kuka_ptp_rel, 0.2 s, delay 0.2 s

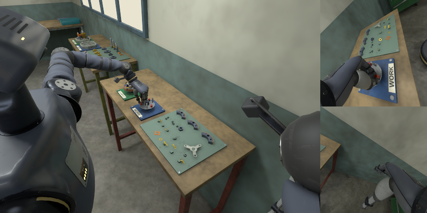R joints 100 60 -63 112 -101 98 -133, 505 -275 356, 0 0 -100, 100 0 0, 96, tips 15 -12 123, 21 106 124, 4 106 125, -13 107 122, -28 104 102. L joints 60 99 -82 92 133 -51 -74, 389 529 59, 0 0 -100, -70 71 0, 1, tips 16 -35 125, 16 -58 126, 7 -44 68, -10 -41 61, -21 -41 55. Torso joints 706. Base. Camera 234 -338 672, 24 77 -60, 95 -30 0

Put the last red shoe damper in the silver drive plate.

L: PTP_REL {A1 -0.06, A2 -0.04, A3 -0.09, A4 -0.02, A5 0.08, A6 0.13, A7 -0.11}
L: GRIP(0.0)
